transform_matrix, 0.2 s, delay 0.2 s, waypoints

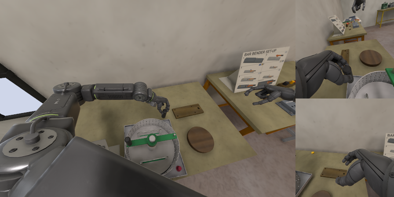R 573 -330 357, -24 59 -77, 93 38 0, 45, tips 12 11 105, 20 68 105, 5 68 105, -8 34 55, -18 33 50. L 433 42 237, -23 -38 -90, -85 52 0, 19, tips 13 -22 104, 21 -54 105, 5 -54 105, -9 -35 47, -18 -35 43. Base. Head 21 52. Camera 125 26 724, 58 22 -78, 36 -93 0
right matrix: -0.287 0.926 -0.244 0.573 0.712 0.377 0.593 -0.330 0.641 -0.003 -0.768 0.357; gripper: 0.045; thumb: 0.012 0.011 0.105; index: 0.020 0.068 0.105; middle: 0.005 0.068 0.105; ring: -0.008 0.034 0.055; little: -0.018 0.033 0.050
left matrix: -0.469 -0.852 -0.233 0.433 -0.763 0.523 -0.380 0.042 0.446 -0.001 -0.895 0.237; gripper: 0.019; thumb: 0.013 -0.022 0.104; index: 0.021 -0.054 0.105; middle: 0.005 -0.054 0.105; ring: -0.009 -0.035 0.047; little: -0.018 -0.035 0.043
base: 0.000 0.000 0.000
head: 0.367 0.899

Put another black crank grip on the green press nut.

right gripper: 0.044; thumb: 0.012 0.012 0.104; little: -0.018 0.033 0.049
left matrix: -0.696 -0.627 -0.349 0.362 -0.558 0.779 -0.286 -0.015 0.452 -0.004 -0.892 0.298; gripper: 0.005; thumb: 0.014 -0.038 0.100; index: 0.019 -0.045 0.103; middle: 0.005 -0.046 0.102; ring: -0.008 -0.034 0.047
base: 0.000 0.001 -0.001
head: 0.365 0.899
